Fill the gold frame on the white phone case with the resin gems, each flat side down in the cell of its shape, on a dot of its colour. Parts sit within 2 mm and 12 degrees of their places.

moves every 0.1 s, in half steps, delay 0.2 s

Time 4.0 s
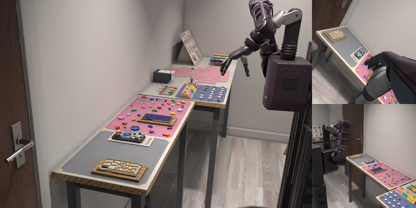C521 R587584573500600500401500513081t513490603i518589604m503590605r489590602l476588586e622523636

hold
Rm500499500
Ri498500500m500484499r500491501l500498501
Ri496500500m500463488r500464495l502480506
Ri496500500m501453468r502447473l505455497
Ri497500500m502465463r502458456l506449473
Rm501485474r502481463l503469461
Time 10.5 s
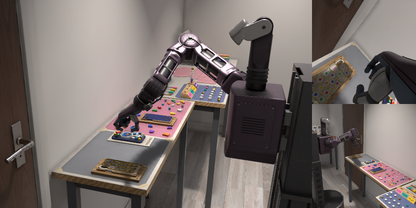C521 R478637539501600500401501511018t514518591i514560591m506537563r492534556l482533550e539564586

hold
R500498498
hold
hold
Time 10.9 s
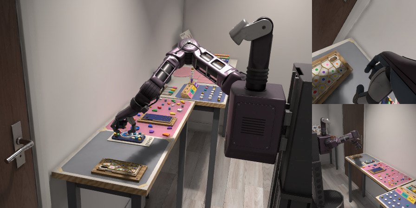C521 R477639542500600500401500510018t514518591i514560591m506537563r492534556l482533550e540566587

hold
hold
R501498494
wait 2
R503498496
hold
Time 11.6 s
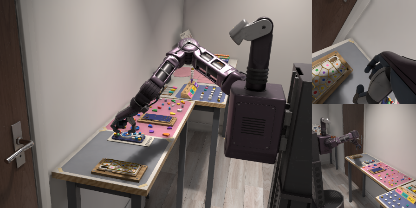C521 R477639542500600500401500510018t514518591i514560591m506537563r492534556l482533550e539565586

hold
Re502516511
Re503544525
Re504564531
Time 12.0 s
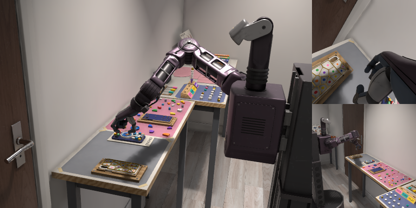C521 R477639542500600500401500510018t514518591i514560591m506537563r492534556l482533550e540566587

Re504572529
R500500498e505574525
Re504572519
Re502576513
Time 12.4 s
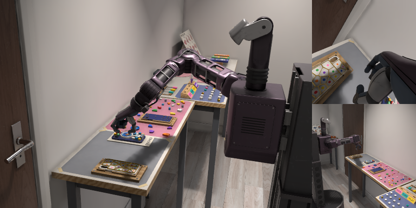C521 R477639542500600500401500511018t514518591i514560591m506537563r492534556l482533550e540580593

Re502574509
hold
hold
hold
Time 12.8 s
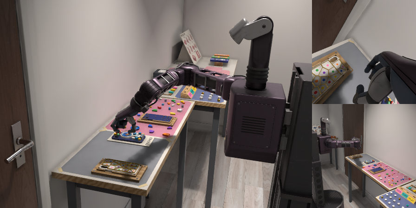C521 R477639542500600500401500511018t514518591i514560591m506537563r492534556l482533550e540594595

hold
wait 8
R503500496496500499500
R507502495493502496500
R512506492487506491500
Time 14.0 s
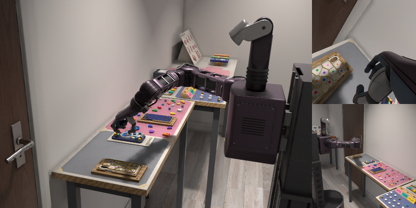C521 R477639542500600500401500511018t514518591i514560591m506537563r492534556l482533550e541594595

R516510489482510486500e505498505
R522510484475512483500e507496507
R524508480467514479500e510496510
R527508479462518476500e512500511
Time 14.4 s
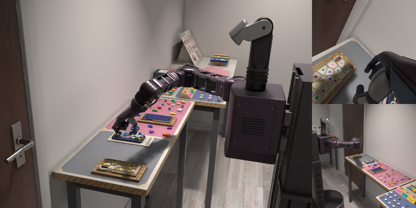C521 R480640540507599489402509515018t514518591i514560591m506537563r492534556l482533550e542594596

R529502475458524473500e514500513
R532496472453528468500e516500513
R531488467446532465500e518498514
R527480467440538462500
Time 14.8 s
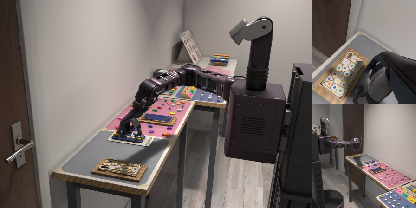C521 R486641534520589460408532523018t514518591i514560591m506537563r492534556l482533550e545593598

R521468467437542459500e521500516
R514456470434546454500
R503444476432552452500
R493436484429556449500
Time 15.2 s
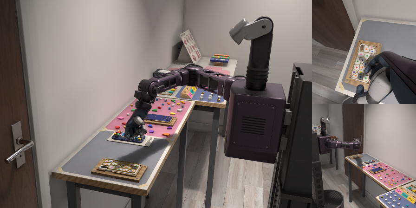C521 R491635527524555420430567525018t514518591i514560591m506537563r492534556l482533550e549594601

R480428498425558446500
R467422514422562442500
R455422530420564439500
R447426549418566439500
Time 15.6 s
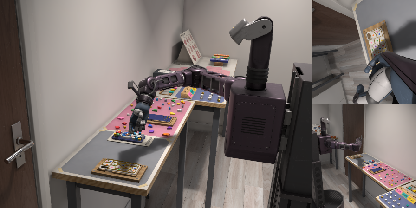C521 R487619524496501400468595502018t514518591i514560591m506537563r492534556l482533550e555599604

R441432570417568436500
R440442588413566434500e533466517
R443456603411564435500
R446470620411564435500e534468515
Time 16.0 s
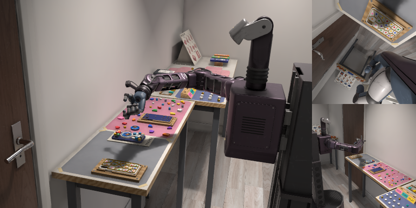C521 R474603537442461428502587451018t514518591i514560591m506537563r492534556l482533550e562598607

R456488628409562435500
R467502636409562437500
R479518645406564438500
R496532654406566440500
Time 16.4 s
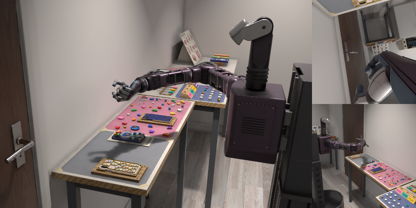C521 R462599565405471489499538407018t514518591i514560591m506537563r492534556l482533550e569595609

R517548662404572440500
R544562668404576442500e553490511
R573572666405580442500
R597578648411578444500
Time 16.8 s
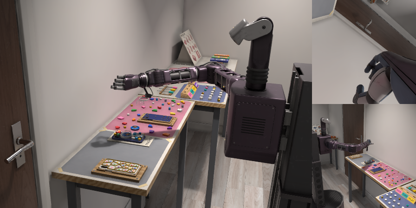C521 R462609600411525539456481412018t514518591i514561591m506537563r492534556l482533550e578593611

R607566617422572452500
R611558589433564458500
R607548566440556462500
R601540547447548467500
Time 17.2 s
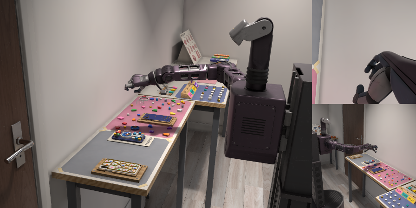C521 R484626629456578543411468467018t514518591i514561591m506537563r492534556l482533550e591594612

R590530530454542473500
R582524518460536476500
R569516510465530481500
R556512505473522484500
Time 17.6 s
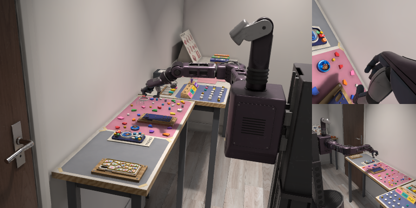C521 R505634638487597519402485509018t514518591i514561591m506537563r492534556l482533550e599594612

R540508502480516488500
R527506499487512491500
R515502497493506495500
hold
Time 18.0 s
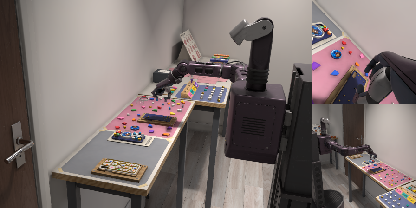C521 R517637639498600502403498526018t514518591i514561591m506537563r492534556l482533550e603594611

hold
hold
hold
hold
R498500500
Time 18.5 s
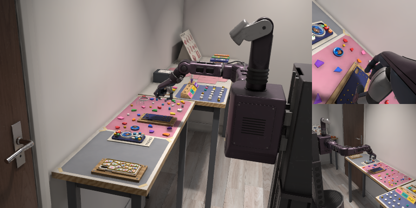C521 R518637639500600500404500527018t514518591i514561591m506537563r492534556l482533550e603594611

hold
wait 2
B500499500
B500494500
B500485500
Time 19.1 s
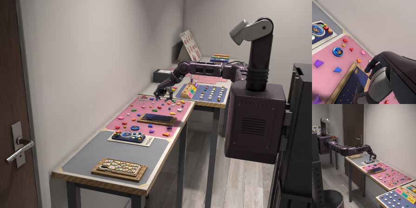C521 R518637639500600500404500527018t514518591i514561591m506537563r492534556l482533550e603594611

B499476500
B499467500
B499459500
B499454500
